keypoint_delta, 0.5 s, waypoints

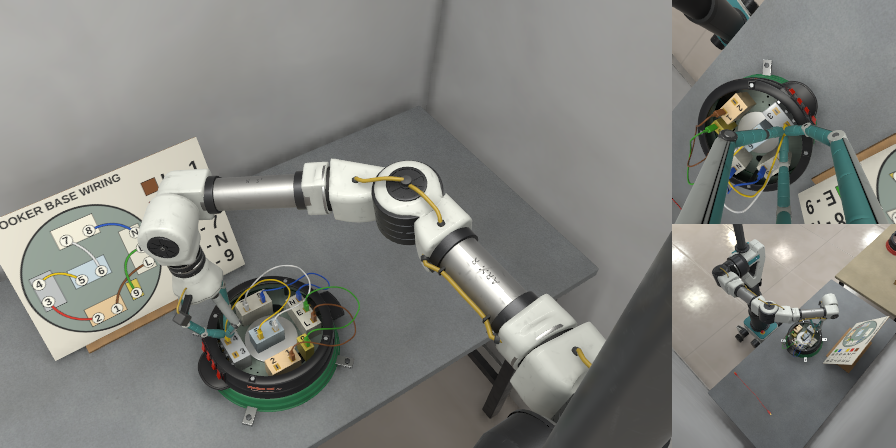R -188 1015 593, 18 98 -2, -79 15 59, 2, tips 0 -7 199, 7 3 199, -7 3 199. Base. Camera 1127, 1 77 64, 100 -1 0

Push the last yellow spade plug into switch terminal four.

R490507482513495536519494529t500503499i494498498m506496498 B500500500
